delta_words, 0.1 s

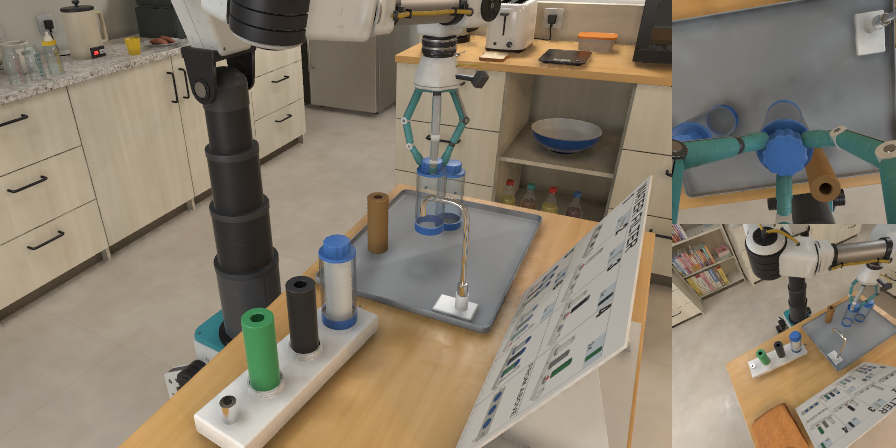R 172 411 984, 0 100 0, -93 0 -38, 34, tips 0 -22 199, 21 12 199, -20 12 199. Base. Camera 609, -2 48 88, 100 3 0

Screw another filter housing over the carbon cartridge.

R left 24 up 52 near 35 ccw 18 close 15t500510498i486491495m513492496 B500500500
